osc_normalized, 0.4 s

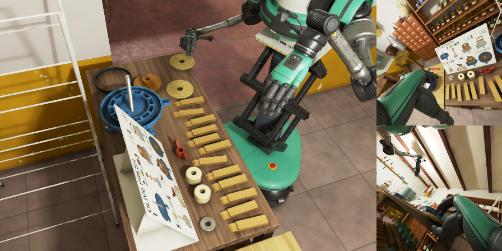R 240 -372 7, 74 56 -37, 30 23 93, 30, tips 15 25 124, 24 70 125, 6 69 125, -10 40 66, -21 39 60. L 555 265 374, 0 0 -100, -100 0 0, 96, tips 15 12 123, 21 -106 124, 4 -106 125, -13 -107 122, -28 -104 102. Base. Camera 1222 583 1018, -48 -47 -74, -71 70 2

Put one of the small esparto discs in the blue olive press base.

[0.033, 0.000, -0.003, 0.000, 0.000, 0.000, 0.58, 0.001, 0.025, 0.000, -0.001, -0.030, 0.002, 0.000, -0.029, 0.003, 0.000, 0.000, 0.000, 0.000, 0.000, 0.000, 0.000, 0.000, 0.000, 0.000, 0.000, 0.000, -1.00, 0.000, 0.000, 0.000, 0.000, 0.000, 0.000, 0.000, 0.000, 0.000, 0.000, 0.000, 0.000, 0.000, 0.000, 0.000, 0.000, 0.000, 0.000]
